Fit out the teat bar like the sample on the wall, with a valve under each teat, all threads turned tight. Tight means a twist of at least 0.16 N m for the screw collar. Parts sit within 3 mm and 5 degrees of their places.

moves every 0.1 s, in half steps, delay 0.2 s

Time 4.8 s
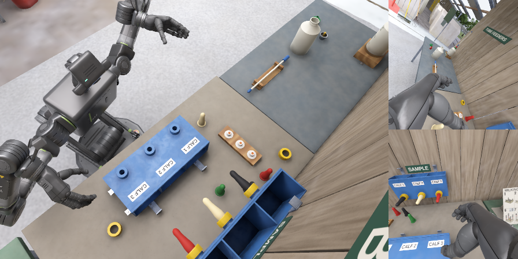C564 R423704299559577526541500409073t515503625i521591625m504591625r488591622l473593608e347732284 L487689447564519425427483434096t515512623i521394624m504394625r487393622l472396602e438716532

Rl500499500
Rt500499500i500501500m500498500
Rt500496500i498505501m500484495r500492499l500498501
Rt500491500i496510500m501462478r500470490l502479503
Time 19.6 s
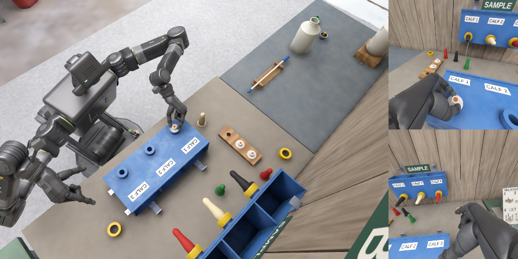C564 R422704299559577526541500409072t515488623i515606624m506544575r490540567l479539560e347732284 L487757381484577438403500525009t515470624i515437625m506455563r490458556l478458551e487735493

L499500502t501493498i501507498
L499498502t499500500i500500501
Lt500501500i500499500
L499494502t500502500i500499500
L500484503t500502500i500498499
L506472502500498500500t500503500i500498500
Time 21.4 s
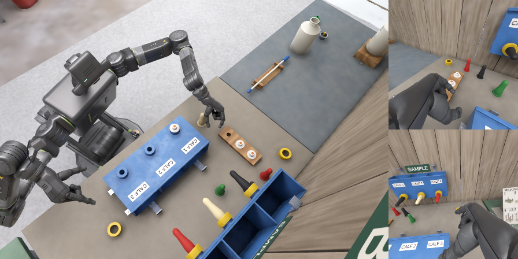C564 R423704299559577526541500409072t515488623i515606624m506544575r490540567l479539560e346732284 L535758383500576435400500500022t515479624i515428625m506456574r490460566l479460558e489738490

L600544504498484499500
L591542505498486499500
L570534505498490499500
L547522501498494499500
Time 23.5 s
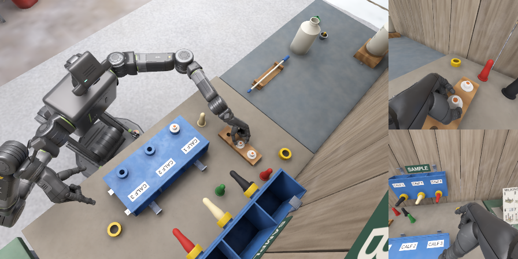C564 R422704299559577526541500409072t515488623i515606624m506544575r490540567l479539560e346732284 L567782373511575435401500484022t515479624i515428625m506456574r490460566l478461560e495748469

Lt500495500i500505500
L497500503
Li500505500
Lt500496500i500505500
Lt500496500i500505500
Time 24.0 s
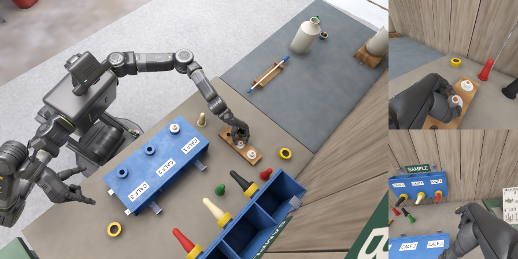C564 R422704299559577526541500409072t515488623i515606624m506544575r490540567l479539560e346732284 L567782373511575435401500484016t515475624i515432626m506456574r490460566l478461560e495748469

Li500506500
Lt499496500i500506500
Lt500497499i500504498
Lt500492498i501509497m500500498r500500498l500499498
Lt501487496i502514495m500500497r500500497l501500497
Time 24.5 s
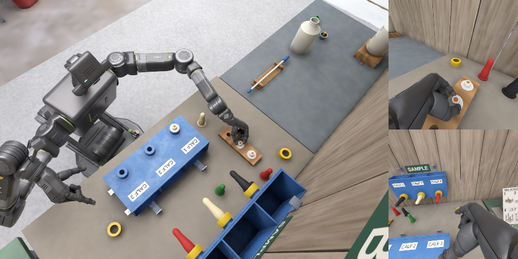C564 R422704299559577526541500409072t515488623i515606624m506544575r490540567l479539560e346732284 L567782374511575435401500484010t515472625i515436626m506456574r490460566l478461560e495748469

Lt501486496l501499497
Lt501486496i502514496m500500497r500500497l501499497
Lm500500497r500500497
L499488502m500500497l500500498
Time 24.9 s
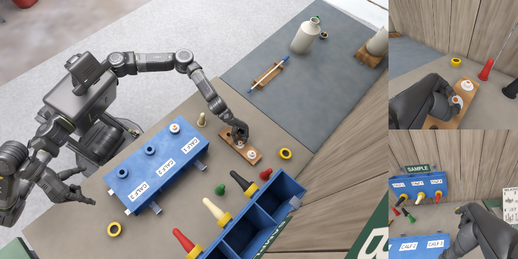C564 R422704299559577526541500409072t515488623i515606624m506544575r490540567l479539560e346732284 L567782374511575435401500484009t515471624i515438625m506456571r490460564l479461557e495748469

L499468502m500500497r500500497l500500498
L490446502
L473430500500504500500t502486496m500500497r500499497l500499498
L448426499500510500500
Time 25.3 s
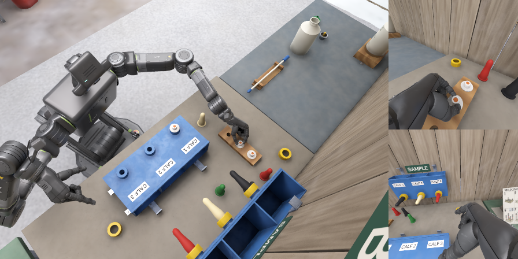C564 R423704299559577526541500409072t515488623i515606624m506544575r490540567l479539560e346732284 L567780374511575435401500484009t515471624i515438625m507456568r490460561l479460554e495748469

L426428497500514500500m500500497r500499498l500499498e493464529
L410436496500516500500
L403440495500516500500
L398446496500518500500m500499498r500499499
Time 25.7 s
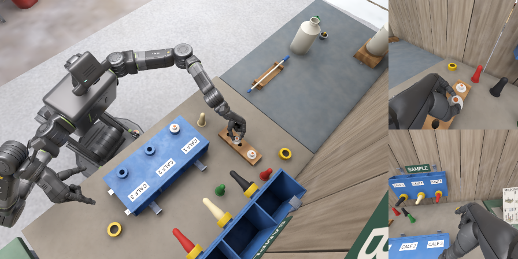C564 R422704299559577526541500409072t515488623i515606624m506544575r490540567l479539560e346732284 L557767373507575434401500489009t515470624i515438625m507456565r490459558l478459552e494741473

L396450494500520500500
L395452496499522502500
L393456495500524503500r499499499
L393458495502524501500
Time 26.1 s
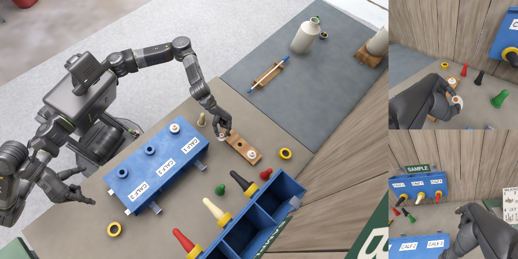C564 R422704299559577526541500409072t515488623i515606624m506544575r490540567l479539560e346732284 L538756372500575434400501501009t515470624i515438625m507455563r490458557l478459551e492737479

L392464496500524500500e492478512
L390466495500524500500
L392468496500522500500
L389472493499522502500
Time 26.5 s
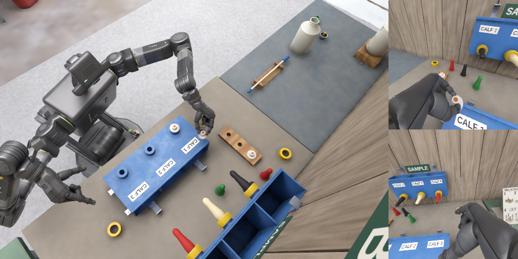C564 R422704299559577526541500409072t515488623i515606624m506544575r490540567l479539560e346732284 L516748370489575435401501517009t515470624i515438625m507455562r490457556l478458551e491733482

L389478493499522502500
L389482493500520500500
L388488495500518500500e499478486
L393502495502516501500e499476480
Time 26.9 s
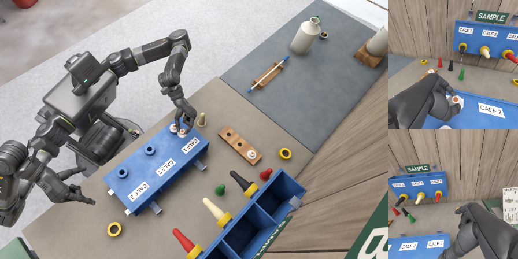C564 R422704299559577526541500409072t515488623i515606624m506544575r490540567l479539560e346732284 L493743368480575437405500531009t515470624i515438625m507455562r489457556l478458551e490730482

L405518497502514501500
L430528498500510500500
L460530500499506502500
L483526501499504502500
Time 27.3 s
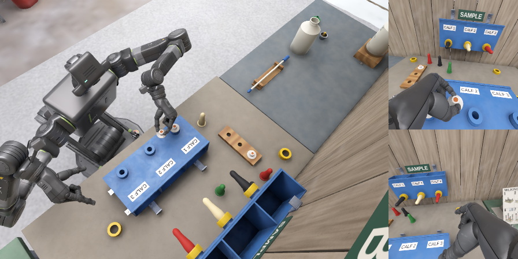C564 R422704299559577526541500409072t515488623i515606624m506544575r490540567l479539560e347732284 L472743367473575440409500542009t515470624i515438625m507455562r489457556l478458551e490725479

L493516502
L497508503500502500500
hold
hold
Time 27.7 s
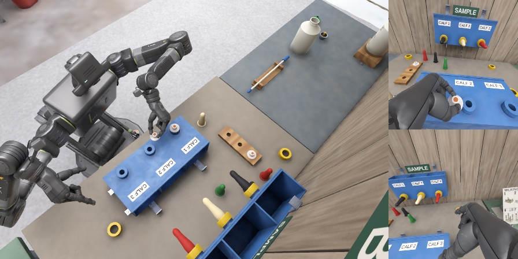C564 R422704299559577526541500409072t515488623i515606624m506544575r490540567l479539560e347732284 L467749367471575440410500544009t515470624i515438625m507455562r489457556l478458551e491727477

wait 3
L500496503
hold
hold
L500498503
hold
hold
L494500492
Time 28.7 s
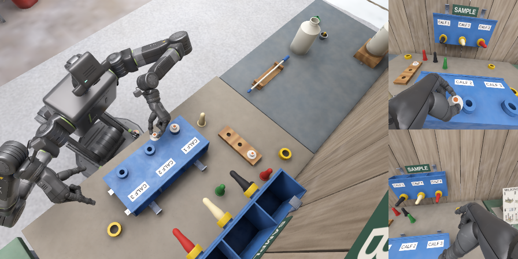C564 R422704299559577526541500409072t515488623i515606624m506544575r490540567l479539560e347732284 L467749367470575441411500545009t515470624i515438625m507455562r489457556l478458551e491728477

L487504478
L479506463501500498500
L477504456
L477504459
L481504467
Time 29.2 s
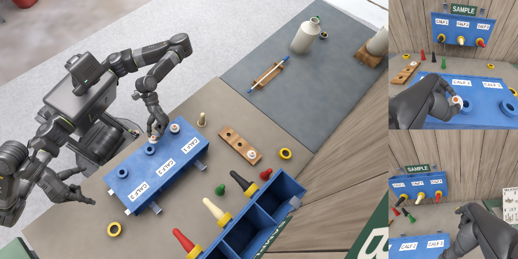C564 R422704299559577526541500409072t515488623i515606624m506544575r490540567l479539560e347732284 L465750363470575441411500545009t515470624i515438625m507455562r489457556l478458551e492727472

L487506481
L494508492
L498510499
L499510502
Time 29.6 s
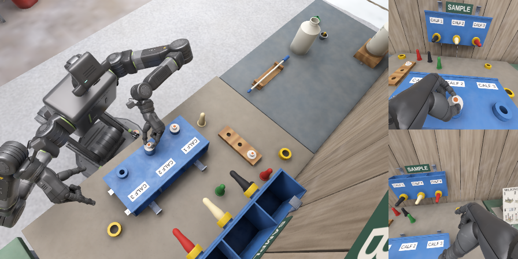C564 R422704299559577526541500409072t515488623i515606624m506544575r490540567l479539560e347732284 L461751355471576441411500545009t515470624i515438625m507455562r489457556l478458551e492726463

L497514503
L499516504e500504500
L500518503
L500514503
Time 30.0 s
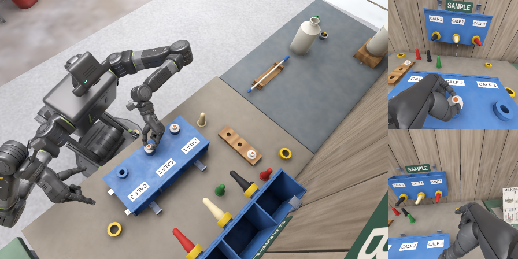C564 R422704299559577526541500409072t515488623i515606624m506544575r490540567l479539560e347732284 L461753355471575441411500545009t515470624i515438625m507455562r489457556l478458551e493727462

L499510502
hold
hold
hold
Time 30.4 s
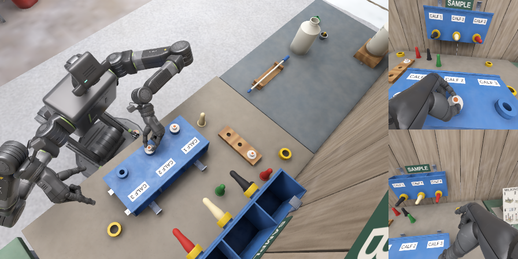C564 R422704299559577526541500409072t515488623i515606624m506544575r490540567l479539560e347732284 L461757355471575441411500545009t515470624i515438625m507455562r489457556l478458551e493728462

Lt500493498i501507498
L500498503t499500500i500501500
L500496503t500501500i500499500
L500494503t500501500i500498500
L500486503t500502500i500498500
L505476504500498500500t500502500i500497500
L526462507500494500500t500507500i500492500m500501504r500501502l500501501
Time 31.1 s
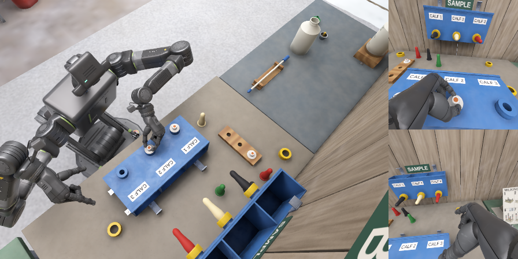C564 R422704299559577526541500409072t515488623i515606624m506544575r490540567l479539560e347732284 L461757355471576441411500545012t515472624i515436626m507455562r489457556l478458551e493728462

L550454509498490499500t500505500i500493500m500501506r500502506l501502505
L578458514498486499500m500500507r500501505l500501504
L596470517500484500500m500500506l500501503
L609482518499480502500m499500505r500500502l500500502
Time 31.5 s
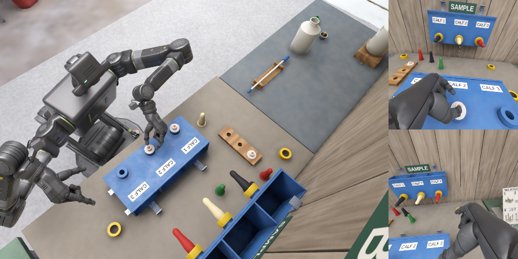C564 R422704299559576526541500409072t515488623i515606624m506544575r490540567l479539560e347732284 L466750355473576440409500541020t515478624i515429626m507456566r490459558l478460553e492726464

L609494518499480502500m499501504r500500502e499510531
L607502517498478499500l501500502
L609504518498476499500m500500502r500500502
L606510518498474499500r500500502l500500502
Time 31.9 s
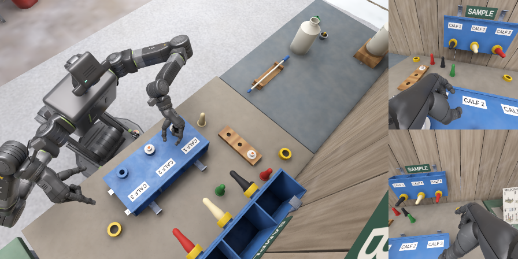C564 R423704299559577526541500409072t515488623i515606624m506544575r490540567l479539560e347732284 L487747358480575437405500530022t515479624i515427626m506456572r490459562l478460556e492727471

L608514520500472500500l500500502
L606516518500472500500r500500501
L606516515497472500500r500501501
L606520515497472500500
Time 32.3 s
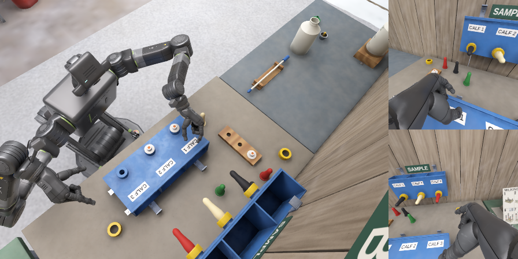C564 R422704299559577526541500409072t515488623i515606624m506544575r490540567l479539560e347732284 L509749362492575434401500513022t515479624i515427626m506456574r490459565l478460559e492730474

L605522517498474499500e503508487
L606524518498474499500
L605524517498474499500
L603530516500474500500
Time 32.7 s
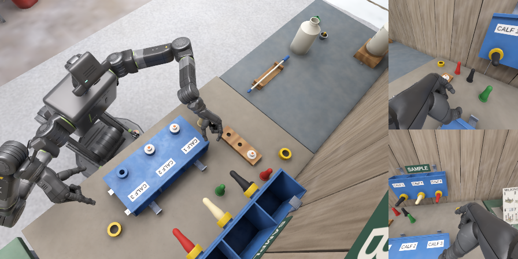C564 R422704299559577526541500409072t515488623i515606624m506544575r490540567l479539560e347732284 L531753364503574433400500495022t515479624i515427626m506456574r490460566l478460559e493733473

L603532516500476500500
L603534516498478499500
L600538516498480499500
L590542515498482499500
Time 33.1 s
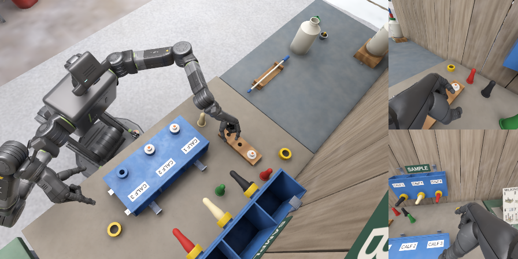C564 R422704299559577526541500409072t515488623i515606624m506544575r490540567l479539560e346732284 L550758367513574434402500479022t515479624i515427626m506456574r490460566l478460559e494736468

L579544513498486499500
L553538509498490499500
L530530505
L510514504
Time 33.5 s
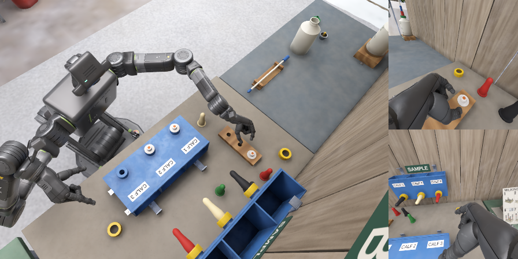C564 R422704299559577526541500409072t515488623i515606624m506544575r490540567l479539560e346732284 L572768370522574436406500466022t515479624i515427626m506456574r490460566l478460559e495741460

L502504501
hold
L499498502500498500500
hold
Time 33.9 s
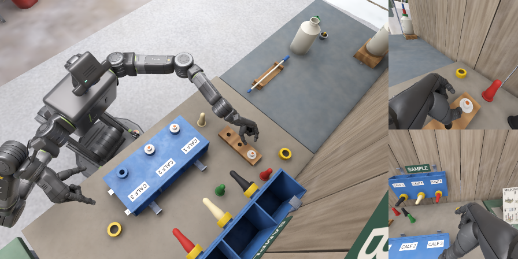C564 R422704299559577526541500409072t515488623i515606624m506544575r490540567l479539560e346732284 L576772371524574437407500464022t515479624i515427626m506456574r490460566l478460559e495743458

hold
L503506484
L509518468
L511528457
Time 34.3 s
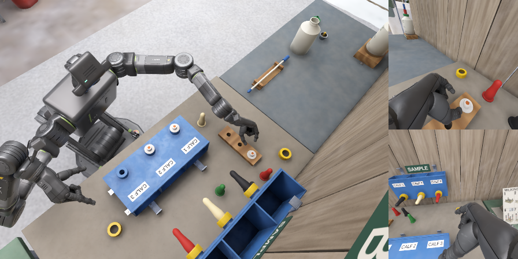C564 R422704299559577526541500409072t515488623i515606624m506544575r490540567l479539560e346732284 L576772371525574437407500463022t515479624i515427626m506456574r490460566l478460559e495743457

L513530461501500498500
L509526468
L506522481
L502516491
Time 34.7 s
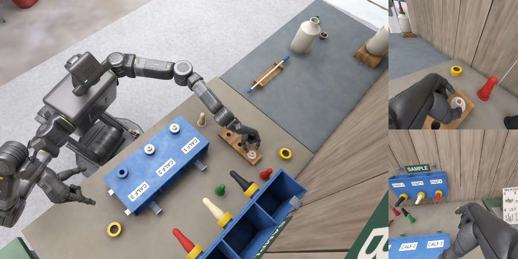C564 R423704299559577526541500409072t515488623i515606624m506544575r490540567l479539560e346732284 L578777363524574437407500464022t515479624i515427626m506456574r490460566l478460559e494745448

L500512497
L502506501
hold
hold
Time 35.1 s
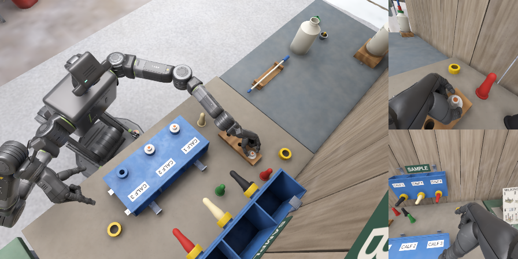C564 R422704299559577526541500409072t515488623i515606624m506544575r490540567l479539560e346732284 L579781360525574437407500464022t515479624i515427626m506456574r490460566l478460559e494747443

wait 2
L497498503t500497500i500504500
Lt500495500i500506500
L497500503i500506500
Lt500496500i500506499
Lt500496500i500506500
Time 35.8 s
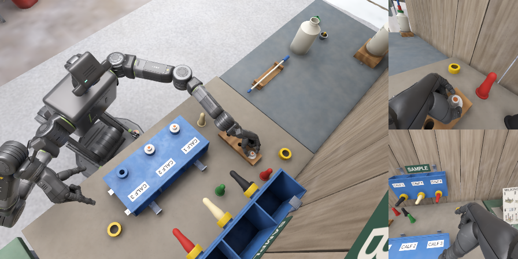C564 R422704299559577526541500409072t515488623i515606624m506544575r490540567l479539560e346732284 L580782360525574437407501463018t515476624i515430626m506456574r490460566l478460559e494748443

Li500506500
Lt500496500i500502500
Lt499499500i500504499
Lt500493498i501509497m500500499r500500499l501500499
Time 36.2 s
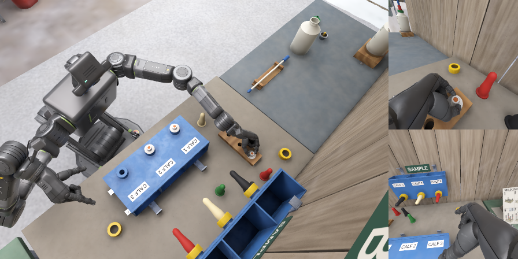C564 R422704299559577526541500409072t515488623i515606624m506544575r490540567l479539560e346732284 L579782360525574437407501463011t516472624i515435626m506456574r490460566l478460559e494748443

Lt501488496i502514495m500500497r500500497l501500497
Lt501486496i502515495
Lt501486496m500500497r500500497
Lm500500497r500500497l501500498
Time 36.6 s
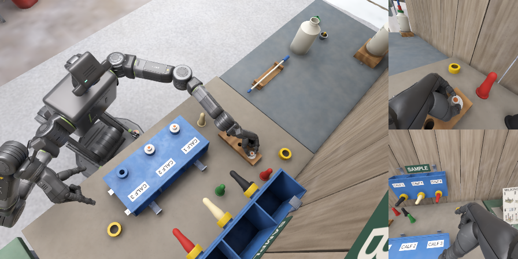C564 R422704299559577526541500409072t515488623i515606624m506544575r490540567l479539560e346732284 L580782360525574437407501463010t515471624i515437625m506456573r490460565l479460558e494748443

Lm500500497l501499498
Lm500500497r500500497l501499498
Lm500500497r500499497l500500498
L496498502
Lm500500497r500499497l500500498
L497496503
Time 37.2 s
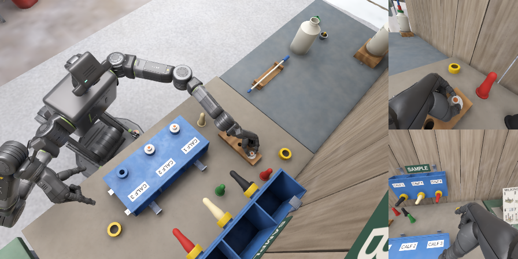C564 R422704299559577526541500409072t515488623i515606624m506544575r490540567l479539560e346732284 L579782360525574437407501464009t515471624i515438625m506456568r490460560l479460554e494748443

Lm500500497r500499498l500499498
hold
L500486503
L500468503m500499499r500498499l500499499
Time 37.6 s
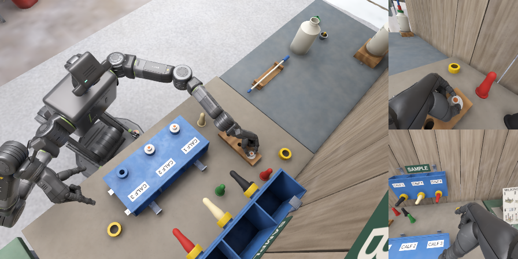C564 R422704299559577526541500409072t515488623i515606624m506544575r490540567l479539560e346732284 L579782360525574437407501464009t515471624i515438625m506456565r490459557l479459552e494748443

L494446498500502500500
L484432488500506500500
L464424477500510500500
L443422469500514500500
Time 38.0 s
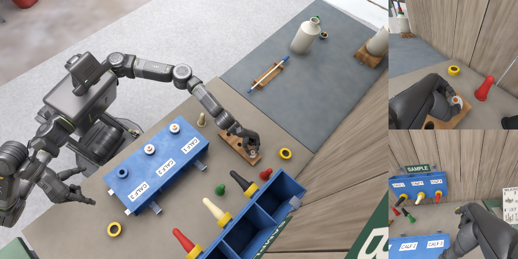C564 R422704299559577526541500409072t515488623i515606624m506544575r490540567l479539560e346732284 L579777360525574437407501464010t515471624i515438625m506455563r490457556l478458551e493745443

L423430467500518500500
L407438467499520502500
L399450470499522502500
L393456471500524500500
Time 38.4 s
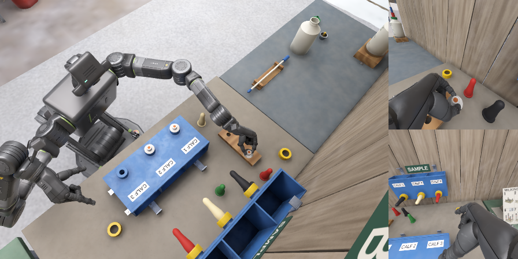C564 R422704299559577526541500409072t515488623i515606624m506544575r490540567l479539560e346732284 L569762354519574436404501472010t515471624i515438625m506455563r490457555l478458550e493738445

L393466473500526500500
L390468474500528500500
L391472476499528502500
L388474477499528502500e498482511
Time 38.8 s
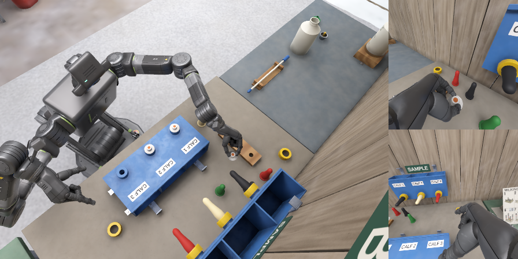C564 R422704299559577526541500409072t515488623i515606624m506544575r490540567l479539560e346732284 L548754347509574433401501488010t515471624i515438625m506455563r490457555l478458550e493734450

L389478478500528500500
L388482479500530500500
L388484479500530500500
L385486482500530500500
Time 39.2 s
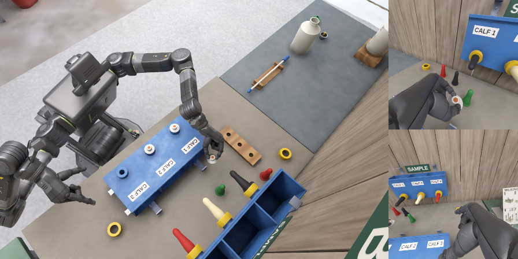C564 R422704299559577526541500409072t515488623i515606624m506544575r490540567l479539560e347732284 L525749341496574433400501507010t515471624i515438625m506455563r490457555l478458550e493731453

L385486482500530500500
L386488485500530503500
L387492487500528503500
L384492490500528500500
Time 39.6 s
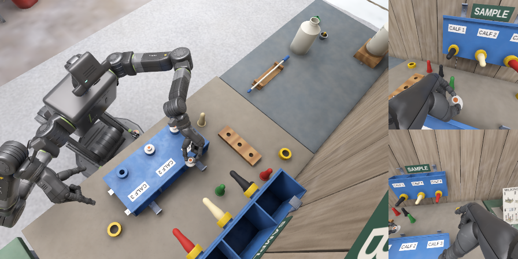C564 R422704299559577526541500409072t515488623i515606624m506544575r490540567l479539560e347732284 L502747337483574435404501527010t515471624i515438625m506455563r490457555l478458550e493729453

L383494491500526500500
L383496494500524500500e493486478
L385500498500522500500e491486474
L383502504500522500500e493490475
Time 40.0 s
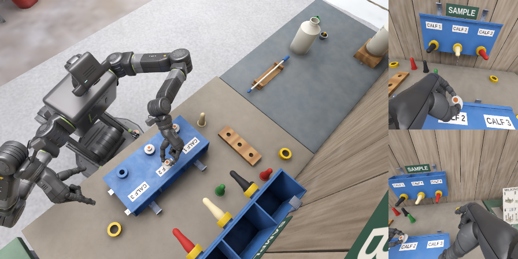C564 R422704299559577526541500409072t515488623i515606624m506544575r490540567l479539560e347732284 L482746334472574439409501543010t515471624i515438625m506455563r490457555l478458550e492728449

L390506510499520502500e493494475
L398510520499516502500e493492481
L418510524500512500500
L444508525500508500500
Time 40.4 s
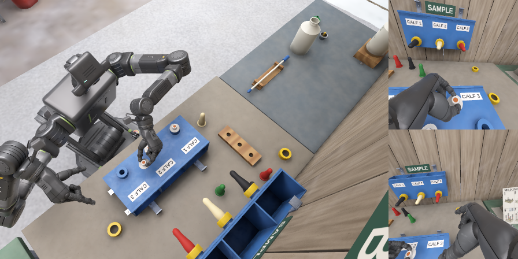C564 R422704299559577526541500409072t515488623i515606624m506544575r490540567l479539560e347732284 L456746334462574444418501557010t515471624i515438625m506455563r490457555l478458550e490725444

L469504521500506500500
L485504514
L493500508
hold
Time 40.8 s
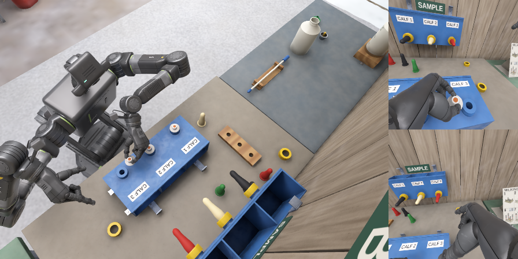C564 R422704299559576526541500409072t515488623i515606624m506544575r490540567l479539560e347732284 L443748338459574447422501562010t515471624i515438625m506455563r490457555l478458550e490724443

L499498504
hold
hold
hold
hold
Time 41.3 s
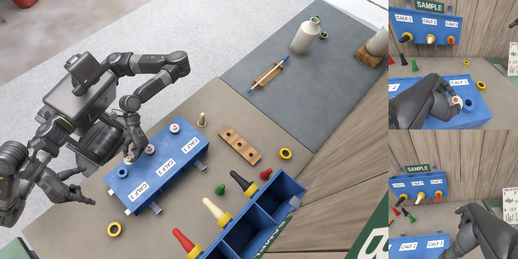C564 R422704299559577526541500409072t515488623i515606624m506544575r490540567l479539560e347732284 L442749339458574447422501562010t515471624i515438625m506455563r490457555l478458550e490724443

L491500492
L483502480
L474504466502500501500
L469502460
L471502464
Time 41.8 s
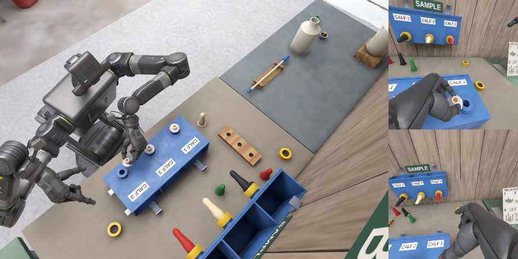C564 R422704299559577526541500409072t515488623i515606624m506544575r490540567l479539560e347732284 L440749336458574447422500562010t515471624i515438625m506455563r490457555l478458550e489724441

L475504471
L485506484
L491508492
L498508499
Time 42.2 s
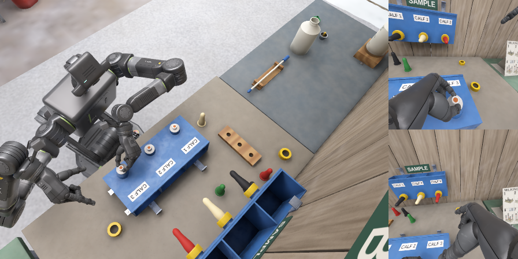C564 R422704299559577526541500409072t515488623i515606624m506544575r490540567l479539560e347732284 L435751329458574448422500563010t515471624i515438625m506455563r490457555l478458550e486724432

L499510502
L497514503
L497516503
L500518503t501485496i502513497
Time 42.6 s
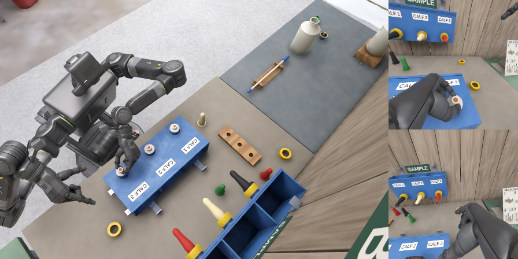C564 R422704299559577526541500409072t515488623i515606624m506544575r490540567l479539560e347732284 L434753328458574448422500562010t515471624i515438625m506455563r490457555l478458550e486725430

L500516503
L500510503
hold
hold
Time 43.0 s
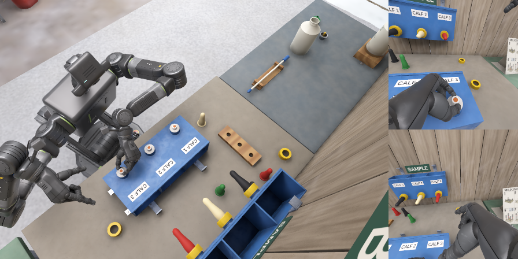C564 R422704299559577526541500409072t515488623i515606624m506544575r490540567l479539560e347732284 L434756328458574448422500562010t515471624i515437626m506455563r490457555l478458550e486727429

Lt501493498i501507498
L500498503t500501500i500501500
Li500499500
L500494503t500501500i500498500
L503488508t500501500i500498500
L510478516500498500500t500502500i500497500
L524466534500494500500t500508500i500491500m500502503r500502504l500501503
